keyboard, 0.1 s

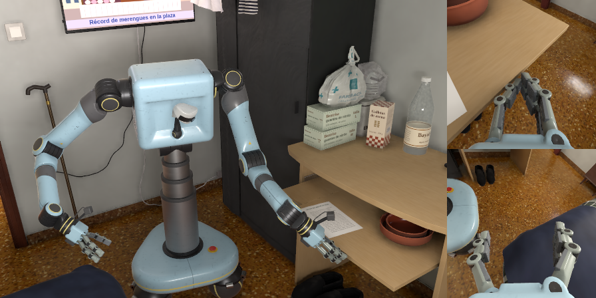R -450 905 1214, 79 59 -13, 3 -25 -97, 104. L 363 891 1122, 74 63 -25, -31 0 -95, 0. Camera 876, -1 40 92, 100 3 0

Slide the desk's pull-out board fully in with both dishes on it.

L> d15 w9 l1
